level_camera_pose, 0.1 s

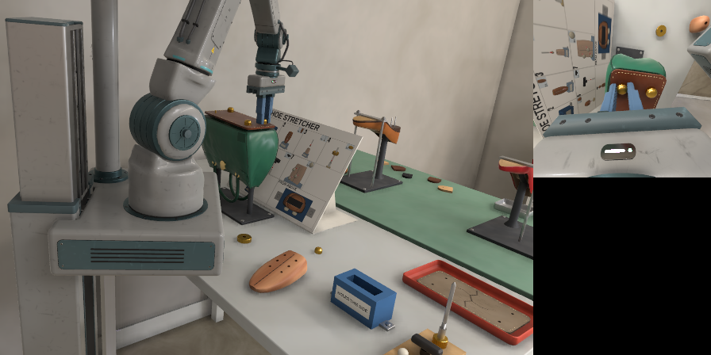R 15 269 1289, 0 100 0, -62 1 -78, 19. Base. Camera 555, 3 32 95, 100 -9 0
R504567572500600500438501422019 B500500500

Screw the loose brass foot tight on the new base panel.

R504567572501600500408501461000
